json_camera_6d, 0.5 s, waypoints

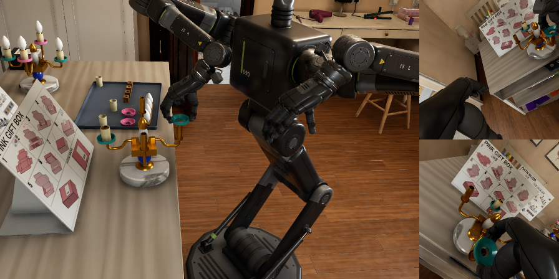R -89 -67 1227, -6 84 53, -98 3 -17, 49, tips 15 14 124, 24 78 125, 6 79 125, -10 43 56, -22 42 51. L 189 -20 946, -6 85 52, 97 -7 22, 96, tips 15 12 123, 21 -106 124, 4 -106 125, -13 -107 122, -28 -104 102. Base. Camera 1652, 5 -85 -52
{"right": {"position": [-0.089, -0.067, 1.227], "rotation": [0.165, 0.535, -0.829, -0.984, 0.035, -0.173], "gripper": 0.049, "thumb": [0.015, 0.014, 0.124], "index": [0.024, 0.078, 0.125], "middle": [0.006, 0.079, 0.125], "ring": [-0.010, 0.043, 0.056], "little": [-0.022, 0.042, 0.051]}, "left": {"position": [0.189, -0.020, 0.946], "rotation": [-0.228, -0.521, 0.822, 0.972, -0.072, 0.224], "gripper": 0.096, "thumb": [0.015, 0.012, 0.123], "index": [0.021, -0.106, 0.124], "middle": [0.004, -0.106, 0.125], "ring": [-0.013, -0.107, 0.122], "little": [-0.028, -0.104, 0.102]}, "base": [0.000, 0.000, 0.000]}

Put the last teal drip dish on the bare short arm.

{"right": {"position": [-0.090, -0.063, 1.229], "rotation": [0.165, 0.533, -0.830, -0.984, 0.034, -0.174], "gripper": 0.034, "thumb": [0.017, 0.027, 0.122], "index": [0.023, 0.072, 0.125], "middle": [0.006, 0.074, 0.124], "ring": [-0.010, 0.042, 0.056], "little": [-0.021, 0.041, 0.051]}, "left": {"position": [0.189, -0.020, 0.946], "rotation": [-0.228, -0.519, 0.823, 0.972, -0.072, 0.224], "gripper": 0.096, "thumb": [0.015, 0.012, 0.123], "index": [0.021, -0.106, 0.124], "middle": [0.004, -0.106, 0.125], "ring": [-0.013, -0.107, 0.122], "little": [-0.028, -0.104, 0.102]}, "base": [0.000, 0.000, 0.000]}
